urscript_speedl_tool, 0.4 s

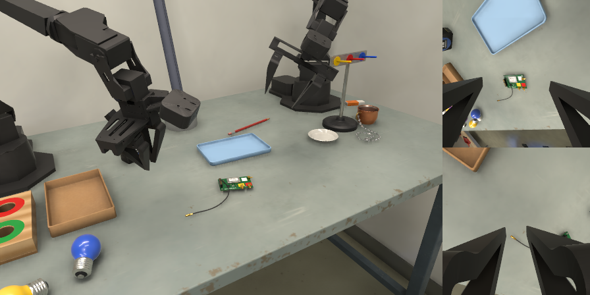R -136 278 507, 9 98 20, 38 -22 90, 20. L 124 228 693, -48 87 -10, 87 46 -21, 66. Camera 394, -2 45 89, 100 4 0

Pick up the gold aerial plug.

speedl(in_tool([-0.072, -0.011, 0.069, 0.30, 0.12, -1.07]), a=5) # right
rq_move(176) # right
speedl(in_tool([-0.032, -0.003, 0.072, -0.08, 0.15, 1.14]), a=5) # left
rq_move(0) # left
